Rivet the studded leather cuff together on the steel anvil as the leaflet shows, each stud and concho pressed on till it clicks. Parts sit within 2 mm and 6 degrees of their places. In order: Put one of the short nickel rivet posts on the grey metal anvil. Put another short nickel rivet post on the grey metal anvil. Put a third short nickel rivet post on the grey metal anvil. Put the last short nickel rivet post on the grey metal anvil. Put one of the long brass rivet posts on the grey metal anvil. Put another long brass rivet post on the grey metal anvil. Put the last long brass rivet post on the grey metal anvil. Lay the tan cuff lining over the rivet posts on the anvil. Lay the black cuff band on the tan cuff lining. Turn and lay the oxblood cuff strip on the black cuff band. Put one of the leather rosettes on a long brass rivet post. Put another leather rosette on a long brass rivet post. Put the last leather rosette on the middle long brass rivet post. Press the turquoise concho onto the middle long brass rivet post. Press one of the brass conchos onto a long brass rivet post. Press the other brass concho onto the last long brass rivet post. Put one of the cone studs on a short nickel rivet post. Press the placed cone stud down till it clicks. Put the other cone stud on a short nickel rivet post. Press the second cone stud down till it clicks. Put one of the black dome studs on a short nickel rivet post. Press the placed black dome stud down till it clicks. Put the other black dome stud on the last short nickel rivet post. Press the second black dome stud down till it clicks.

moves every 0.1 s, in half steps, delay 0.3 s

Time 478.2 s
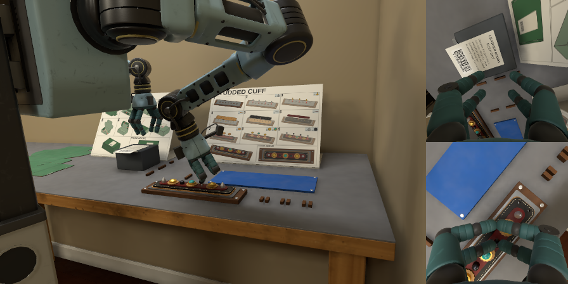C512 R493567434533594510530500405000t519493607i519506607m481510609r481491609e534482392 L435541507500600500567500574039t519528631i519472631m481472631r481528631e360476500

R501506497
Ri500501500
Rt500501499i500499499m500496497r500504497
Rt500503498i500495497m500493495r500507495
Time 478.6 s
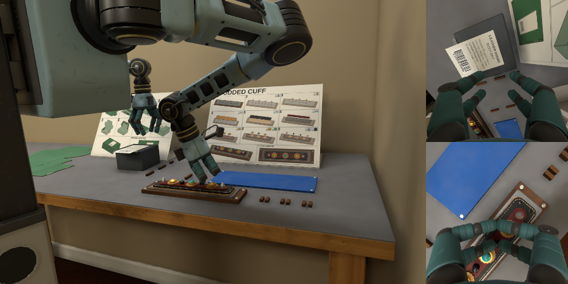C512 R493568434533594510530500405000t519493608i519507608m481510609r481491609e534482392 L435541507500600500567500574039t519528631i519472631m481472631r481528631e360476500

Rt500504497i500494496m500492494r500508494
Rt500502498i500496497m500493495r500507495
Rt500499500i500501500m500497498r500503498
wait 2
Ri500501500m500498498r500502498
Rt500497501i500503501m500501499r500499499
Rt500494501i500506501m500504499r500496499
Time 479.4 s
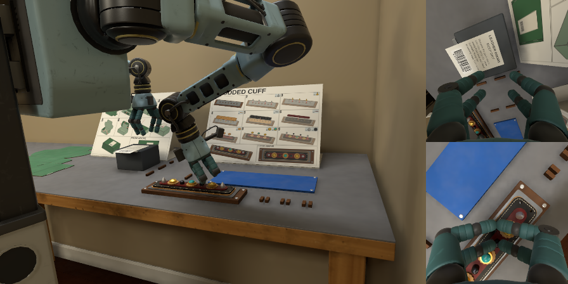C512 R493568434533594510530500405000t519492608i519507608m481510609r481490609e534483392 L435541507500600500567500574039t519528631i519472631m481472631r481528631e360476500

Rt500494501i500507501m500505500r500495500
Ri500505501
hold
R501498497
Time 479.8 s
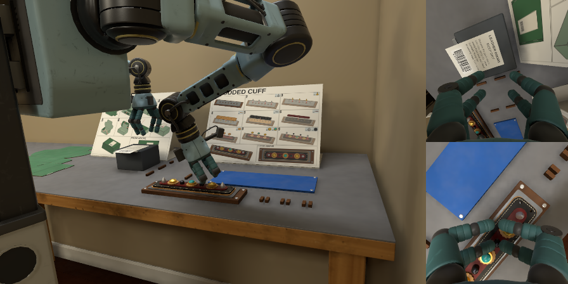C512 R493568434533594510530500405010t519487609i519513609m481513609r481487609e534483392 L435541507500600500567500574039t519528631i519472631m481472631r481528631e360476500

R501494497
R501490497
R501486497
R501488497
hold
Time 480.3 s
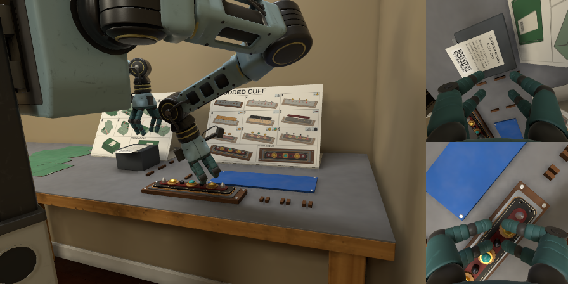C512 R494568434533594510530500405012t519486609i519514609m481514609r481486609e534482392 L435541507500600500567500574039t519528631i519472631m481472631r481528631e360476500

hold
hold
Rt500505500i500495500m500495500r500505500
hold
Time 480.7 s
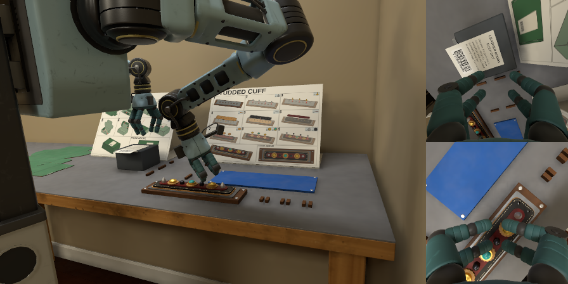C512 R494566434533594510530500405012t519486609i519514609m481515609r481486609e534481392 L435541507500600500567500574039t519528631i519472631m481472631r481528631e360476500

Rt500505500i500495500m500495500r500505500
Rt500505500i500495500m500495500r500505500
Rt500505500i500495500m500495500r500505500
Rt500504500i500495500m500495500r500505500
Rt500505496i500492494m500492494r500508494
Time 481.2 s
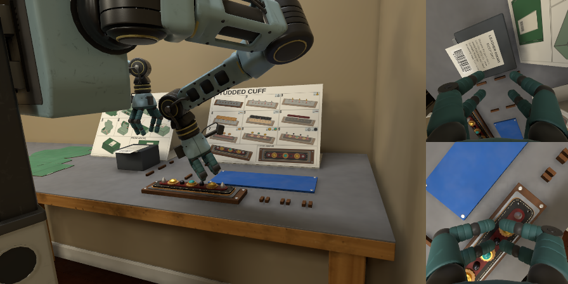C512 R494566434533594510530500405002t519491609i519509609m481510609r481490609e534481392 L435541507500600500567500574039t519528631i519472631m481472631r481528631e360476500

R499502498t500503497i500495496m500495496r500505496
R499508498t500502499i500497498m500498498r500503498
R501514497r500502499
R503518498t500501499i500498498
